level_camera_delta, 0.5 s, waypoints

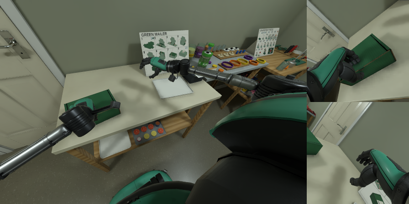R -19 341 536, -56 77 30, -72 -63 29, 60, tips 15 10 124, 21 85 126, 4 84 125, -13 84 121, -28 85 109. L -247 406 269, -14 97 20, 53 25 -81, 35, tips 15 -22 124, 21 -72 125, 4 -72 126, -12 -72 122, -27 -74 109. Base. Head -30 42. Camera 485, 5 75 66, 100 -7 0

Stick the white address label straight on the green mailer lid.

R595496511506518509486t500506500i500494500m500494500r500494500l500496500 L500501500500500500499t500500500i500500500m500501500r500500500l500500500 B500500500
